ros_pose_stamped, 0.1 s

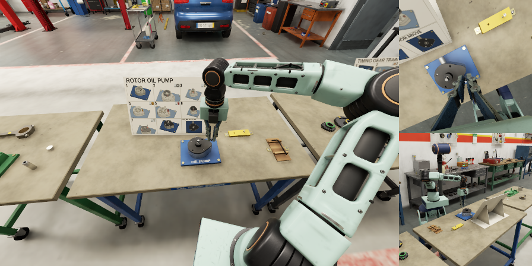R 402 183 130, 1 -1 -100, 11 -99 1, 9. Base. Head 12 48. Camera -3 151 600, 66 14 -74, 21 -98 0
pose: {position: {x: 0.4023, y: 0.1828, z: 0.1304}, orientation: {x: 0.999, y: 0.053, z: 0.005, w: 0.006}}
gripper: {position: 0.0086}
base: {forward: 0.0000, left: 0.0000, turn_left: 0.000}
head: {pan: 0.208, tilt: 0.837}

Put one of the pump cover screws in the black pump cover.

pose: {position: {x: 0.3843, y: 0.2137, z: 0.1327}, orientation: {x: 0.967, y: 0.253, z: 0.003, w: 0.006}}
gripper: {position: 0.0000}
base: {forward: -0.0001, left: 0.0002, turn_left: 0.000}
head: {pan: 0.206, tilt: 0.836}
